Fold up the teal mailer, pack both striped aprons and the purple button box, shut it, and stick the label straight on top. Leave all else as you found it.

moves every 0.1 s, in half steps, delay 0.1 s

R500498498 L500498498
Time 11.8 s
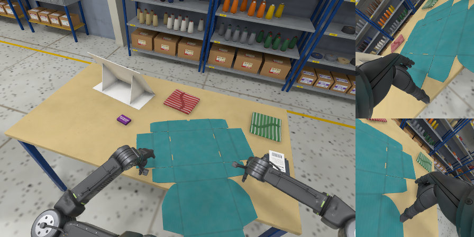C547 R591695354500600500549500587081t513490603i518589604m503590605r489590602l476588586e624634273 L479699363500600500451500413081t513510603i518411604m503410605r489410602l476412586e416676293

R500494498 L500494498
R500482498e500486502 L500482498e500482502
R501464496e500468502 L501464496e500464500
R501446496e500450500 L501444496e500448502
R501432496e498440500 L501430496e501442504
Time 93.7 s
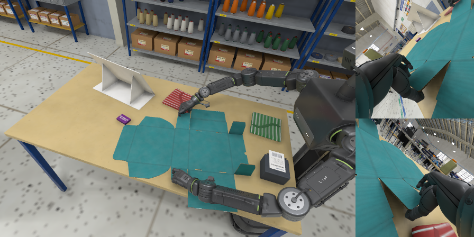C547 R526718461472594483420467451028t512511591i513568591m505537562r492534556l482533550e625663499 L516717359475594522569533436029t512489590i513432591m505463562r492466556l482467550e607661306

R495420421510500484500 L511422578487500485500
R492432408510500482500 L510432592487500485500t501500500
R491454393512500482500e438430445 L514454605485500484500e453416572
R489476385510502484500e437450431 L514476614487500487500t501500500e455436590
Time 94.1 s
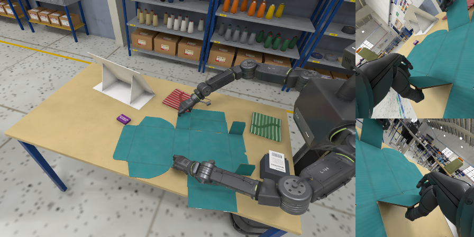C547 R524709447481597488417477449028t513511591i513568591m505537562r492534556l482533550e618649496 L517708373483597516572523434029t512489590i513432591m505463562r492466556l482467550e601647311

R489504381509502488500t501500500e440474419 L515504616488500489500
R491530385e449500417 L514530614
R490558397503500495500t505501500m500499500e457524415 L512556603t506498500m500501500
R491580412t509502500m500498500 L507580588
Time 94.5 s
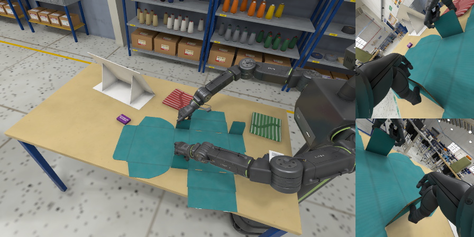C547 R524709432484598491416482448032t504509590i513568591m505539564r492534556l482533550e609646484 L519709388486598512572518433031t506491591i513432591m505461563r492466556l482467550e595642326

R490596436498502498500t512503500 L504594564501498496500t510497500
R493592456m501497499 L502584546t504499500m500501500
R502568474m500499499 L508568528t503500500
R503558484t501501500i499497499m500500499 L509558514t503499500i499503499
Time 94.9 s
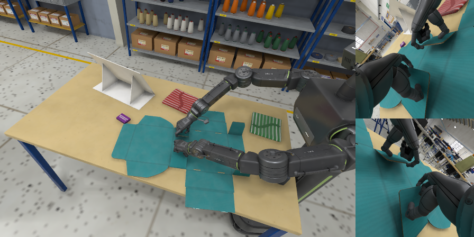C547 R523723423487599492416484447028t512513590i515571593m505536562r492534556l482533550e606653474 L520722397489599511572516432028t511487590i515429593m505464563r492466556l482467550e595651336

R499544494t501503500i499493498m500501498r500500498l500501498 L503544507t503497500i499506498m500500498r500500498l501500499
Rt502506500i499489497m500500497l501500498 Lt503494500i499511498m500500497l501500498
Rt502505500i499490497r500500497l501500498 L498514498t502496500i499509498r500500497
R499512504t502502500i499493497m500500497l501500498 Lt502498501i499507498m500500497l500500498
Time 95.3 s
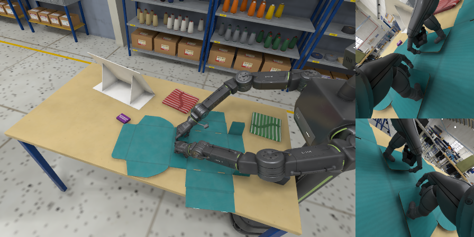C547 R523727422486599492416484448027t511515589i514572594m505536560r492534554l482533548e606656471 L520726399488599511572516433027t511486590i514428594m505464560r492466554l482467548e596655339

Rr500500498l500500498 Lr500500498l500500498
Rr500501498 Lm500500498r500500498
L499510496503498503500r500499498l500499499
Lt502498500
hold
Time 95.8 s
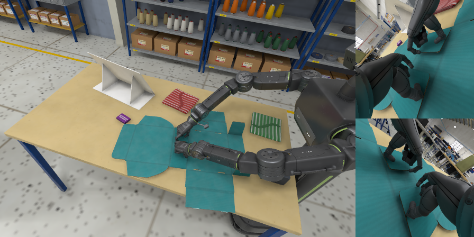C547 R523727422487599492416484448027t511515589i514573594m505536558r492534551l482533546e606657471 L520726399489599510572515433027t511486590i514428594m505464558r492466551l482467546e596655339

hold
R496466509 L495466493503500503500
R495422515497504503500e502446537 L490420488
R497380524e504422554 L491378477e488410452
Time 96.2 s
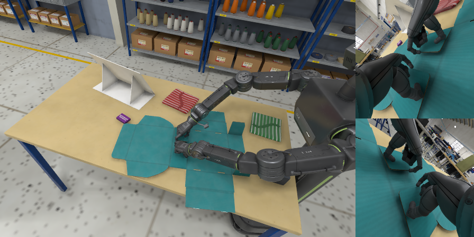C547 R522723422487599492416484448025t512515589i514570592m505536558r492534551l482533546e606654473 L519723398488599511572516432026t512485590i514430593m505464557r492465551l482466546e595652337

R508358530t501501501m500500499l500501500e509412561 L499358469502500502500e496400444
R521354535t501501500i500496499l500501499 L511354461502502502500i500504498e502400435
R531364544498498500500t500495501i499502500m500500505r500500502l500500502 L519362449500506500500t500505501i499498500m500500505r500500502l500500502
R546396559500488498500l500500501 L530394431500514500500t499505501i499497500
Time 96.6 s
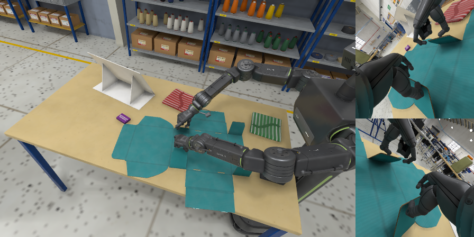C547 R524700428485598491416482449024t513514590i513565591m505536560r492534552l482533547e608640483 L520700392487598511571517432025t513486590i513435591m505464560r492465552l482466547e595636327

R542436552500486498500l500500501 L528434439500514498500t500504500
Rr500500502l500500501 Lr500500502l500500501
Ll500500501
Rl500500501 Ll500500501
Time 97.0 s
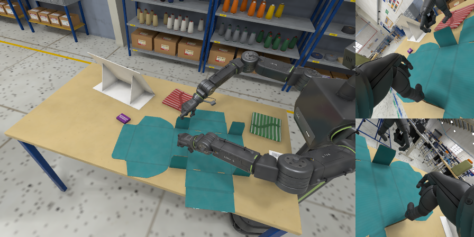C547 R528694434486599491418483445028t513511591i513567591m505536562r492534554l482533548e613637491 L522694386488599512567517428028t513489590i513432592m505464562r492465554l482466548e598633318

Rr500500501l500500501 Lr500500501
Rl500500501 L504498499
Lr500501501l501501501
R522496519500490500500l501500501 L518496475500510500500
R551494554502476498500 L537494434498526500500
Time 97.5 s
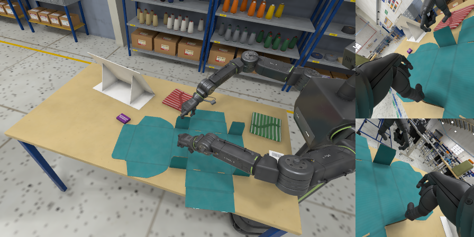C547 R528694434486599491419483444028t513511591i513567591m505536562r492534555l482533549e613637492 L522694385488599512567517428028t513489590i513432592m505464562r492466555l482467550e598633317

R581490586502460498500 L558492396498540500500
R600488604502452498500 L571488374496548499500
R604492611501452496500 L575494365497548497500e564532397
R604506613501456496500e588522573 L573506365497544497500e560526413
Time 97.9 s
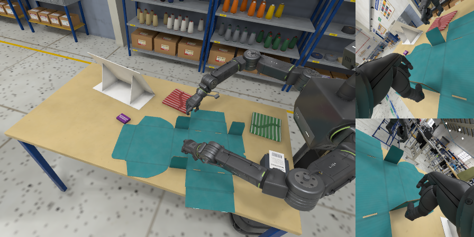C547 R539693446489599490430485430028t513511591i513567591m505536562r492534555l482533550e625640505 L530693371491599512552515416028t513489590i513432592m505464562r492466555l483467550e606638301

R598526612503466495500 L568526368497532495500
R592546611 L563546371497522495500
R588562610503488495500 L561562372497512495500
R587572607503494495500 L561572374495506497500
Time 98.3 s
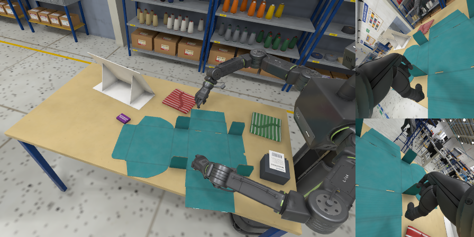C547 R553697463492599490443487419028t513511591i513567591m505536562r492534555l482533550e638643514 L541697351495599512538513408028t513489590i513432592m505464562r492466555l483467550e616642289

R582578602505498495500 L555576381495502497500
R575582595 L551582390495500497500e547522463
R561586577505500497500 L542586413
R544594553 L530594439496500499500
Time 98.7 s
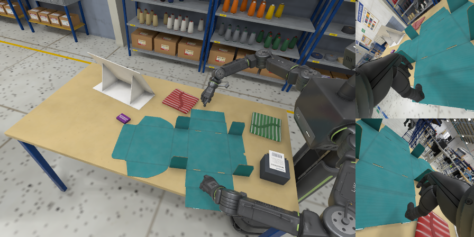C547 R565709479494599491444489418028t513511591i513567591m505536562r492534555l482533550e649646519 L549709333496599510537510408028t513489590i513432592m505464562r492466555l483467550e624646282

R526596530e497528493 L518596465
R513594513 L509594486
R505578503 L505578497
R503560497 L504558501
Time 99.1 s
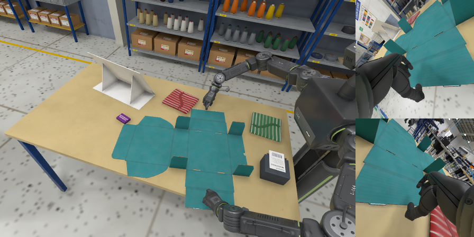C547 R569724484495600492444491418028t513511591i513567591m505536562r492534555l482533550e648651518 L552724327497600509537509407028t513489590i513432592m505464562r492466555l483467550e624652284

R501536494 L505534505
R502518490 L504516509
R501506486 L505506515
R498500479 L503500521
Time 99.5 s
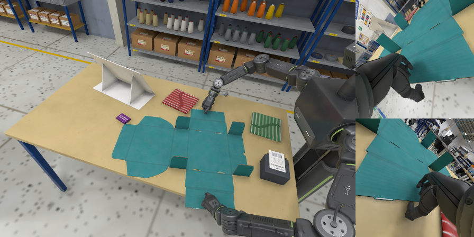C547 R569730483495600493444491418028t513511591i513567591m505536562r492534555l482533550e647653517 L552730328496600508537509407028t513489590i513432592m505464562r492466555l483467550e623655285

R498500479 L504498519
hold
Lt501499500
hold
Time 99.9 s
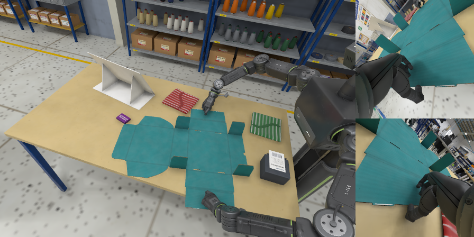C547 R569730481495600493444491418030t511509591i513567591m505536562r492534555l482533550e646653517 L552730330496600508537509407030t511491591i513432592m505464562r492466555l483467550e623655285

Rt503503499 L501500506
Lt503497499
Rt503504498
R504500491t504505498 L505502503t504496499
R511500488 L512502501t504495498
R518500483t504505498 L519502498
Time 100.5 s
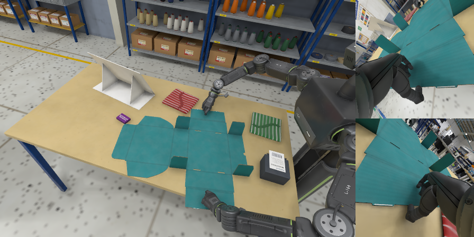C547 R569730481495600493444492418030t511509591i513567591m505536562r492534555l482533550e647653517 L552730330496600508536508407031t511491591i513432592m505464562r492466555l483467550e623655285

R523500480t505505498 L523502497t505495498
R520498482 L523500499
R516496485 L516498500t506496498
R509494488t506505497 L511496505t507496498
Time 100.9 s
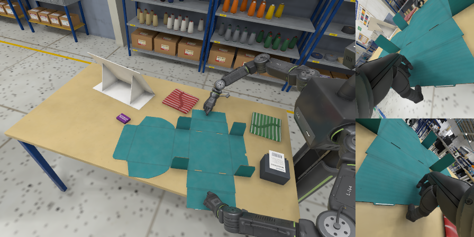C547 R572730480495600493444491417029t511510591i513567591m505536562r492534555l482533550e649652518 L555730328496600508536508407029t510490591i513432592m505464562r492466555l483467550e626654283

R504492491t506505497 L507494506
R502488490t506506496 L505490507t507495497
R502486490 L505484507
R503480488t506505496 L504480509
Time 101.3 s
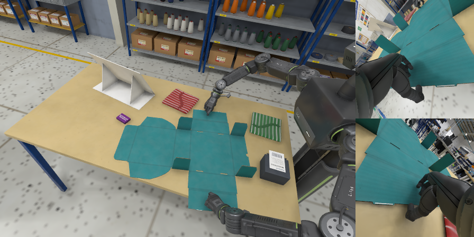C547 R573729480495600493444491417028t512511591i513567591m505536562r492534555l482533550e649652518 L556729328496600508536508407030t512490592i513432592m505464562r492466555l483467550e626653282

R501476486 L503474513t506494496
R502468484 L502468517
R500462480498502502500 L504462519504498501500
R500454473495502503500 L505456526506498501500e499476494
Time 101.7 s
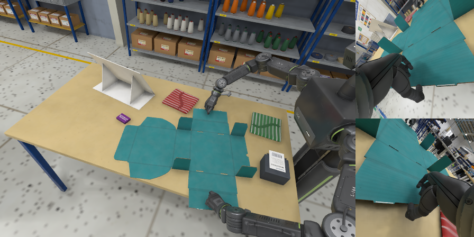C547 R573725480495600493444491417028t512511591i513567591m505536562r492534555l482533550e650650519 L556725328496600508536508407029t513490591i513432592m505464562r492466555l483467550e627651281

R499452469493502505500t506504496 L505450532508500502500t505494495e504480493
R498450461491500504500 L507448541510500502500e504480493
R498452454489500506500e498486502 L508450547512500503500
R496456446489500506500t507503497 L508456555512498503500
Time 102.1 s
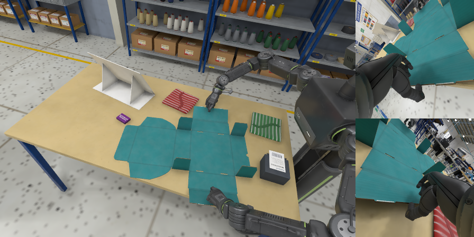C547 R572717477492599491444488418027t512513590i513567591m505536562r492534555l482533550e652647520 L556717331495599511536512407027t513487590i513432592m505464562r492466555l483467550e628648280

R495462441489502506500 L507464559514498503500t504498497
R495468441489502506500t506500498 L507468559512498503500
R497470448 L507470553512500503500t502502499
R501462469493500505500t503496499 L506462530t501504500
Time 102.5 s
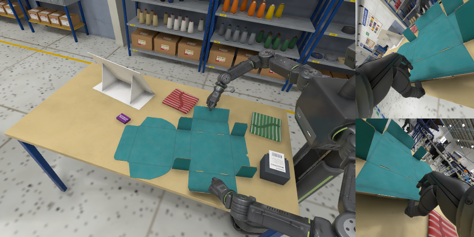C547 R571710469490598486445482419022t516517588i513567591m505536562r492534555l482533550e651646520 L557710339493598516536517408022t516483588i513432592m505464562r492466555l483467550e628646279

R504446499t502494500 L502448498t500506500
R506444518t498495501 L502444480t497505501
R508460518498500502500t495496501 Lt496504501
hold
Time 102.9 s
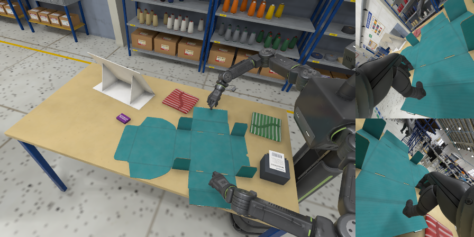C547 R571703468488598483445480419026t517513590i513567591m505536562r492534555l482533550e654643521 L557703340493598519536520409026t515487590i513432592m505464562r492466555l483467550e630644278

hold
hold
R500498500
Rt499500500
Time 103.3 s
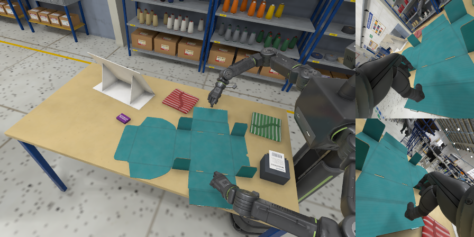C547 R571702469488598483445479419028t514511590i513567591m505536562r492534555l482533550e654643521 L557702339493598519536520409028t513489590i513432592m505464562r492466555l483467550e631644278

R496480483 L509480516
R485452458503496503500 L520452541500504502500
R459444438509488506500 L546442561495512503500
R425456430516478512500e406494463 L579454567489524502500
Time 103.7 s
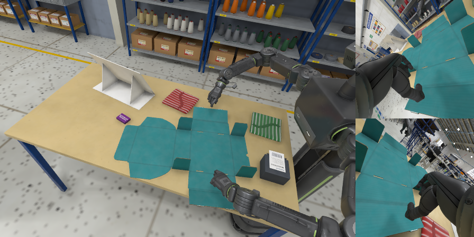C547 R570698465488598483446479419028t513511590i513567591m505536562r492534555l482533550e651642520 L558698343492598519535520409028t513489590i513432592m505464562r492466555l483467550e631642277

R395476430521470515500e378500442 L610474565485532503500e515474487
R376490432525464518500e365502425 L627488563483540502500
R368498432526462520500 L636494563481542502500
R365500433528462523500 L640498562481544502500
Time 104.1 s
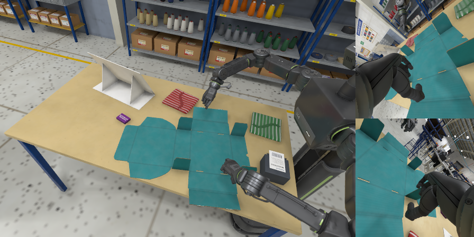C547 R554694455483598491461485409028t513511590i513567591m505536562r492534555l482533550e632643511 L574694353493599512519514403028t513489590i513432592m505464562r492466555l483467550e633638276

R365502433528462523500 L642498562481544502500
R365502435528462523500 L642498562481544504500
R393502446525468518500 L618500549483536502500
R432500464 L577500531489524502500
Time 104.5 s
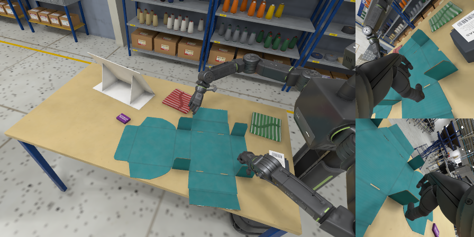C547 R533695446473596500481495402028t513511590i513567591m505536562r492534555l482533550e614645491 L595693362493600503497503400028t513489590i513432592m505464562r492466555l483467550e633637276

R469500481508490508500
hold
R500498500
hold
